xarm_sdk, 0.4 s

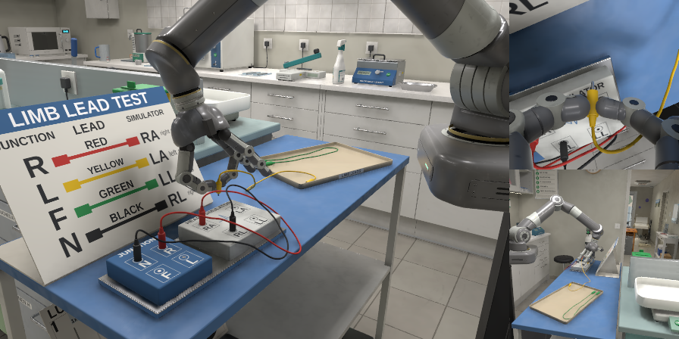R 565 74 85, -29 -7 -96, -66 -71 25, 5, tips 0 -16 158, 30 100 174, 0 12 160, -30 100 174. Base. Camera 298 857 409, 22 -92 -33, -97 -24 1
arm.set_servo_cartesian([564.5, 73.8, 84.6, 165.5, 9.1, -45.1])
arm.set_gripper_position(26)
arm.move_thumb(0.0, -16.3, 157.9)
arm.move_index(30.3, 100.3, 174.4)
arm.move_middle(0.0, 11.7, 160.3)
arm.move_ring(-30.3, 100.4, 174.2)
base.move(0.0, 0.0, 0.0)

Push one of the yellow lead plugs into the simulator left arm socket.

arm.set_servo_cartesian([532.2, 81.9, 115.8, 174.0, 25.3, -78.4])
arm.set_gripper_position(0)
arm.move_thumb(0.0, -2.3, 149.4)
arm.move_index(30.3, 99.3, 174.6)
arm.move_middle(0.0, -10.9, 145.3)
arm.move_ring(-30.3, 94.3, 176.3)
